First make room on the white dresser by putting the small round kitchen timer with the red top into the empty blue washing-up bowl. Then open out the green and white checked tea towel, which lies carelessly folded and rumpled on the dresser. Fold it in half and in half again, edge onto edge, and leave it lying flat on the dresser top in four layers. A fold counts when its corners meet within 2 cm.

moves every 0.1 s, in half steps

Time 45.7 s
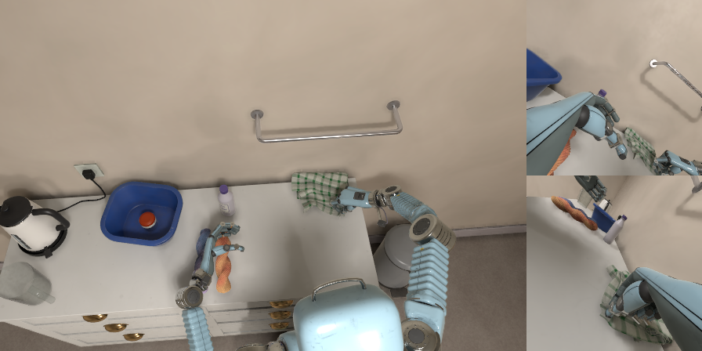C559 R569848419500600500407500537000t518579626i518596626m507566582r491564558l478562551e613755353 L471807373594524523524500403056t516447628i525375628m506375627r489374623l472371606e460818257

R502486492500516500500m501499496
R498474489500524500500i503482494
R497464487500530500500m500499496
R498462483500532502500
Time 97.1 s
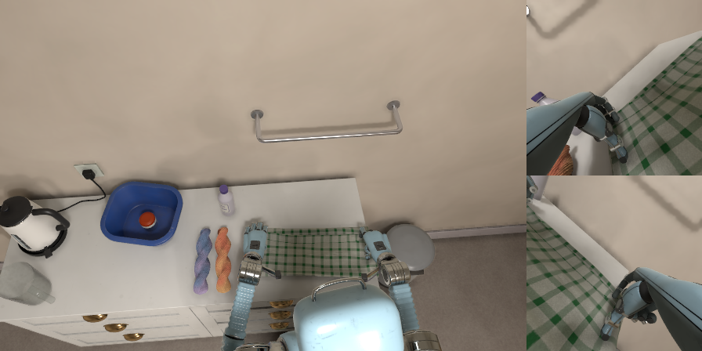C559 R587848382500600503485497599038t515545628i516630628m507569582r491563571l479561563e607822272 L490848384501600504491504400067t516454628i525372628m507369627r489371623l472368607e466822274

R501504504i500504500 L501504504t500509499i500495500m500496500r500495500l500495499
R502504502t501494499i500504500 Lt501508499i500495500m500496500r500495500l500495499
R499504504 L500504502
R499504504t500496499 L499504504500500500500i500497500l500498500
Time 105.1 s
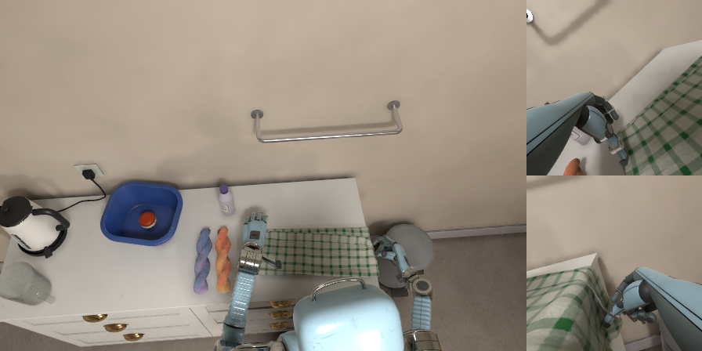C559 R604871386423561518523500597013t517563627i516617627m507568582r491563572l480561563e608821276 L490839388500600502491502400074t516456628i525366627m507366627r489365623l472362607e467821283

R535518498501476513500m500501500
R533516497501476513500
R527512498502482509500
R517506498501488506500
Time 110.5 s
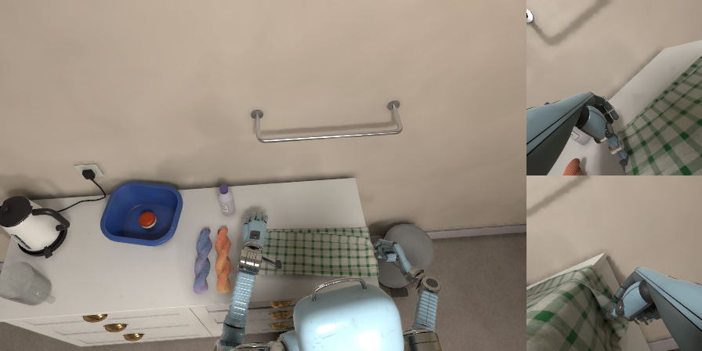C559 R602873385411545506507500600000t517575626i519589626m507569571r490563559l478563551e611820288 L490839388500600502491502400074t516456628i525366627m507366627r489365623l472362607e467821283

R502496509499498496500m500500496r500502499
R509490516498496489500m500500496r500502499
R516484530498492481500
R520478539497488475500
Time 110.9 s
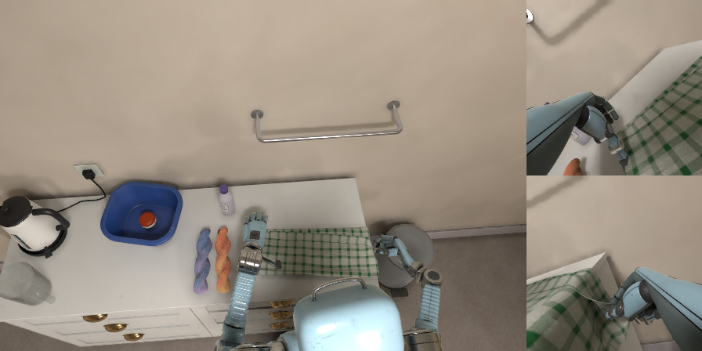C559 R605871390416554502502501600000t517575626i519589626m507569568r491564558l478563551e614818290 L490839388500600502491502400074t516456628i525366627m507366627r489365623l472362607e467821283

R520470539496488471500m500499498
R519466535497488469500
R519462527497486467500
R516460520495486466500
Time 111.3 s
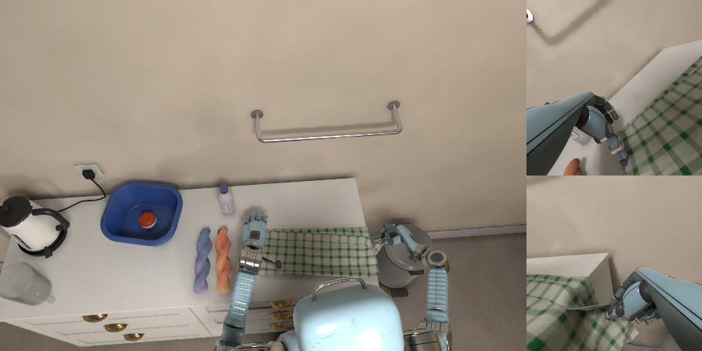C559 R610865396432573492493504600000t517575626i519589626m507569567r491564558l478563551e621814295 L490839388500600502491502400074t516456628i525366627m507366627r489365623l472362607e467821283

R515458516495486466500
R513456513497486469500
R512456511497486469500
R508454508497486467500
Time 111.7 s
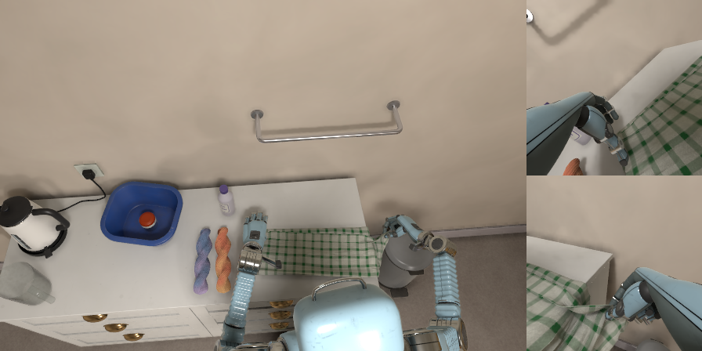C559 R614856399454587483484510598000t517575626i519589627m507569567r491564558l478563551e629808297 L490839388500600502491502400074t516456628i525366627m507366627r489365623l472362607e467821283

R503450507497484467500
R497450505495484468500
R495452503496486471500
R496460501497490475500
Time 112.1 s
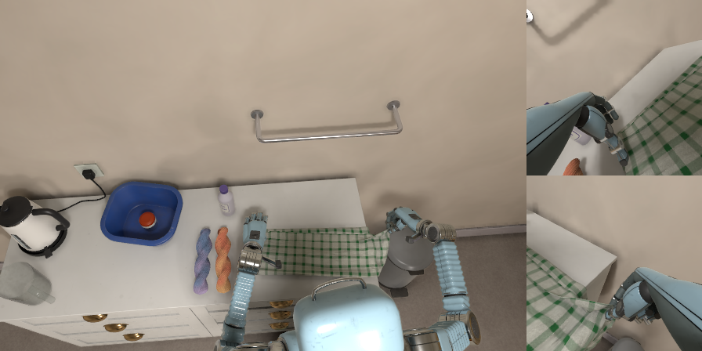C559 R614847399475594477477517596000t517575626i519589627m507569567r491564558l478563551e636802300 L490839388500600502491502400074t516456628i525366627m507366627r489365623l472362607e467821283

R496470501498492483500
R496482501498494491500
R498492500499498496500
hold
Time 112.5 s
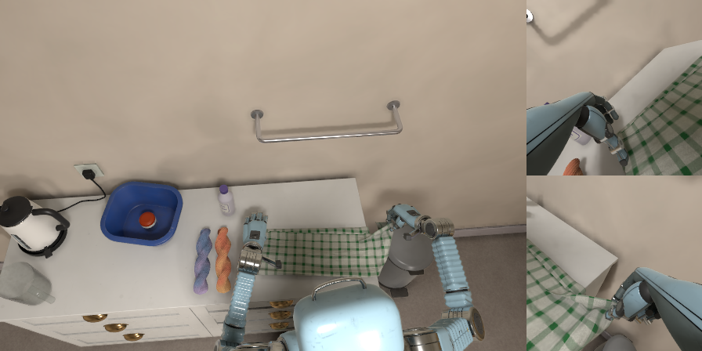C559 R614843400485596475476520595000t517575626i519589627m507569567r491564558l478563551e638799302 L490839388500600502491502400074t516456628i525366627m507366627r489365623l472362607e467821283

hold
hold
hold
hold
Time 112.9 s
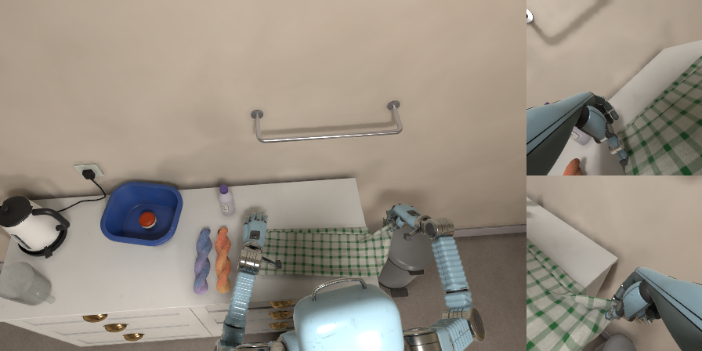C559 R614843399485596475476520595000t517575626i519589627m507569567r491564558l478563551e638799302 L490839388500600502491502400074t516456628i525366627m507366627r489365623l472362607e467821283

hold
hold
hold
hold
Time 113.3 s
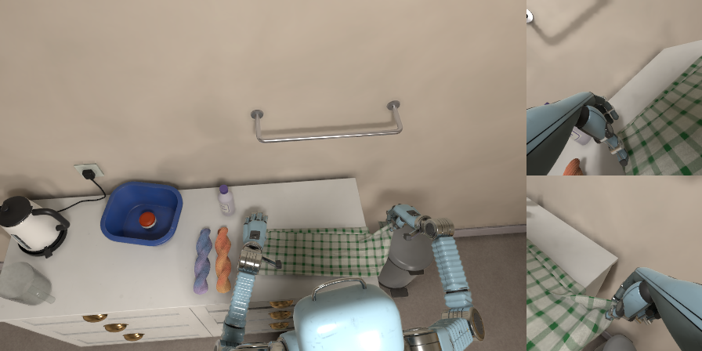C559 R614843399485596475475520595000t517575626i519589627m507569567r491564558l478563551e638799302 L490839388500600502491502400074t516456628i525366627m507366627r489365623l472362607e467821283

hold
hold
hold
hold
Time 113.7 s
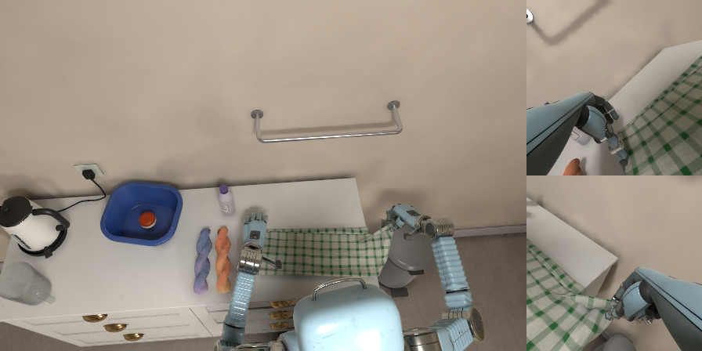C559 R614843399485596475475520595000t517575626i519589627m507569567r491564558l478563551e638799302 L490839388500600502491502400074t516456628i525366627m507366627r489365623l472362607e467821283

hold
hold
hold
hold
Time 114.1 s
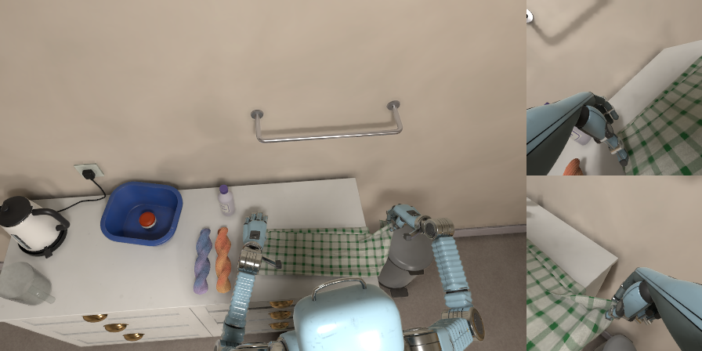C559 R614843399485596475475520595000t517575626i519589627m507569567r491564558l478563551e638799302 L490839388500600502491502400074t516456628i525366627m507366627r489365623l472362607e467821283

hold
hold
hold
Lt510493501i501491500m500497501
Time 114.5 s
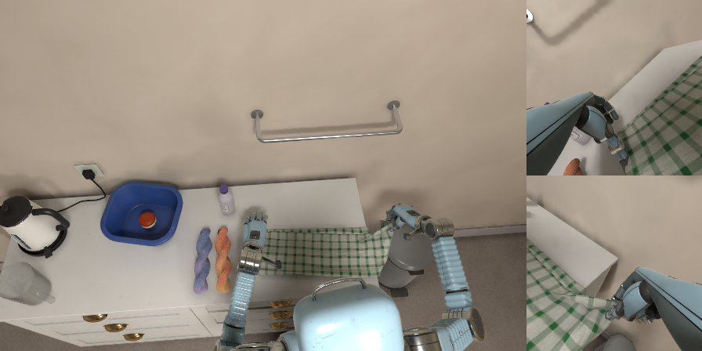C559 R614843399485596475475520595000t517575626i519589627m507569567r491564558l478563551e638799302 L490839388500600502491502400074t516456628i525366627m507366627r489365623l472362607e467821283

Lt541472494i501475496m500477502r500491500l499498499
Lt557447474i503448480m499449495r498467497l495488495
Lt545431450i503444465m498433476r495448486l491481491
Lt507432440i502464473m498448471r493447473l487471479
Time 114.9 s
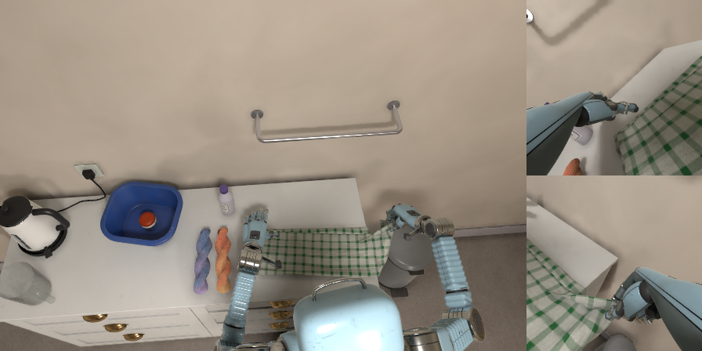C559 R614843399485596475475520595000t517575626i519589627m507569567r491564558l478563551e638799302 L490839388500600502491502400073t579395593i528307602m506303615r485321615l465346600e467821283

Lt485454458i501486484m499469471r494467474l489478480
Lt486481482i501493489m499490488r497486485l494489488
Lt491495498i501497497m500502502r499494491l497496495
Lt494503509i502509512m500541534r500516516l499504506
